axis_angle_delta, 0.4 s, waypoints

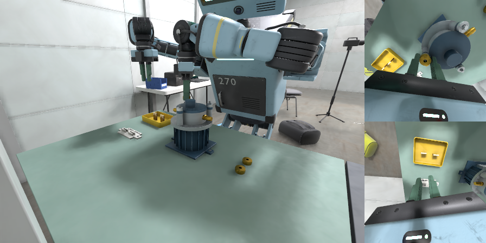R 429 -297 221, -1 0 -100, -30 95 0, 18. L 440 -51 176, 0 -1 -100, 83 56 0, 28. Base. Camera 915 335 311, -71 -61 -36, -65 76 -1

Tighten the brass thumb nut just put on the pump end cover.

right position: 0.0 0.0 0.0
left position: 0.0 0.0 0.0; rotation: 0.00 0.00 1.00 5.1; gripper: 3.8
base: 0.0 0.0 0.0
